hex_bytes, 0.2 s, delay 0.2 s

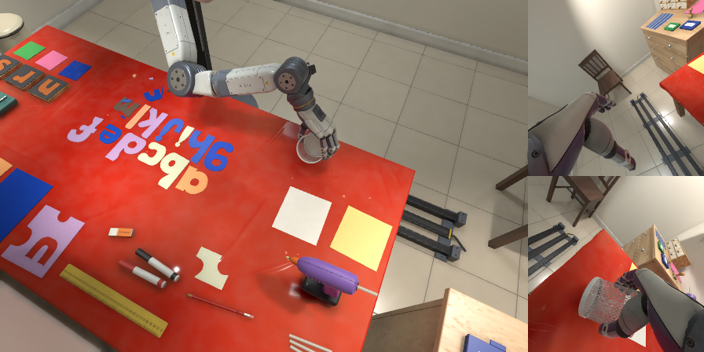R 153 682 497, -9 98 -16, 88 0 -47, 73, tips 17 2 124, 21 90 125, 4 89 125, -12 89 122, -29 90 109. L 281 304 826, 0 100 0, -89 0 46, 96, tips 15 12 123, 21 -106 124, 4 -106 125, -13 -107 122, -28 -104 102. Base. Camera 767, 1 87 50, 100 -1 0

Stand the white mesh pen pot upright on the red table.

80E8037F981362E80065A7ED7FE7F7800800800800800800800800800800800800800800800800800800000800800800800800800800800800800800800800800800800800800
